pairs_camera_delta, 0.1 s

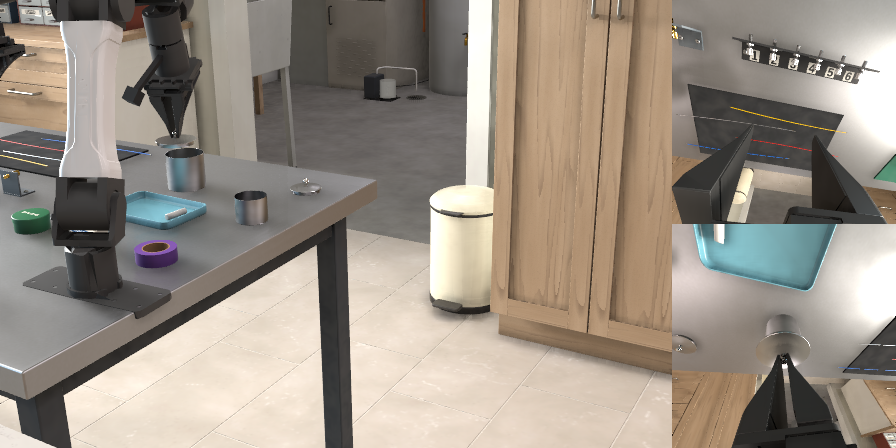R -266 -154 1496, 8 79 61, -99 -3 16, 8. L -674 -241 1670, 8 92 39, -84 -14 52, 75. Camera 471, -3 -94 -35

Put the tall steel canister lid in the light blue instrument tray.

R: position x=-17 y=+13 z=-36 rotation rx=+0.1 ry=-1.4 rz=-0.4 grip=-8 | L: position x=+0 y=+0 z=+0
